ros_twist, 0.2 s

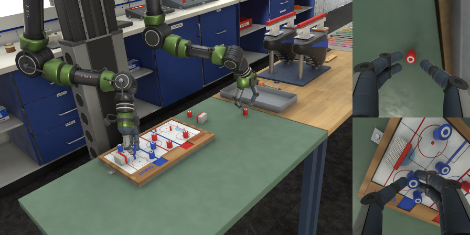R 292 -155 66, -4 5 -100, -63 77 6, 11, tips 0 -14 145, 12 14 146, -12 13 146. L 388 394 48, -2 -5 -100, 36 93 -6, 31, tips 0 25 145, 12 -23 147, -12 -24 146. Base. Camera 1179 -686 693, -68 58 -46, 68 72 -10

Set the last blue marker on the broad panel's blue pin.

right_twist: {linear: {x: 0.000, y: 0.003, z: -0.001}, angular: {x: 0.01, y: 0.02, z: 0.00}}
right_gripper: {position: 0.000}
right_thumb: {thumb_x: 0.000, thumb_y: 0.000, thumb_z: 0.000}
right_index: {index_x: 0.000, index_y: 0.000, index_z: 0.000}
right_middle: {middle_x: 0.000, middle_y: 0.000, middle_z: 0.000}
left_twist: {linear: {x: -0.001, y: 0.001, z: -0.004}, angular: {x: -0.02, y: 0.01, z: 0.02}}
left_gripper: {position: 0.031}
left_thumb: {thumb_x: 0.000, thumb_y: 0.000, thumb_z: 0.000}
left_index: {index_x: 0.000, index_y: 0.000, index_z: 0.000}
left_middle: {middle_x: 0.000, middle_y: 0.000, middle_z: 0.000}
cmd_vel: {linear: {x: 0.000, y: 0.000}, angular: {z: 0.00}}
